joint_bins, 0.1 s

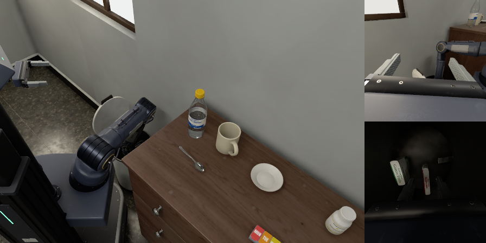R joints 31 90 3 86 65 -23 129, 386 -260 175, 4 -4 -100, -72 -70 0, 47. L joints 2 14 -5 114 73 73 44, 423 65 842, 16 -98 -9, -98 -15 -12, 110. Torso joints 200. Camera -583 -483 1655, 66 -4 -75, -3 -100 3

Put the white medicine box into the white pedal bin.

125 115 130 142 129 124 130 109 128 128 128 128 128 128 128 255 128
